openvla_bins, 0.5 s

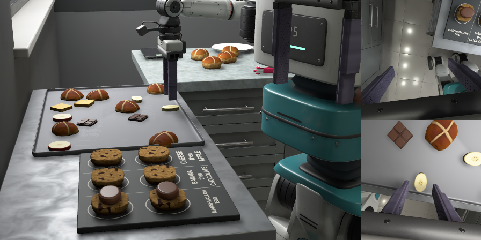R -31 -80 1603, 0 95 30, -23 -29 93, 55. L 195 -53 801, 0 95 30, -48 -26 84, 128. Base. Camera 465, 0 -95 -30

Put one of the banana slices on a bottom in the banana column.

128 142 132 128 134 130 103 128 128 128 128 128 128 255 128 128 128
